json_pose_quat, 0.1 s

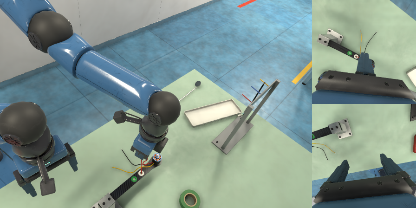R 552 64 142, 5 3 -100, -24 -97 -4, 94. L 670 266 125, -13 -3 -99, -17 98 -1, 0. Camera 833 -29 726, -30 59 -75, 80 59 14
{"right": {"position": [0.552, 0.064, 0.142], "rotation": [0.016, -0.992, 0.120, -0.021], "gripper": 0.094}, "left": {"position": [0.670, 0.266, 0.125], "rotation": [0.066, 0.087, -0.994, 0.011], "gripper": 0.000}}

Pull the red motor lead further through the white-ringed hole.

{"left": {"position": [0.672, 0.263, 0.119], "rotation": [0.060, 0.079, -0.995, -0.004]}}
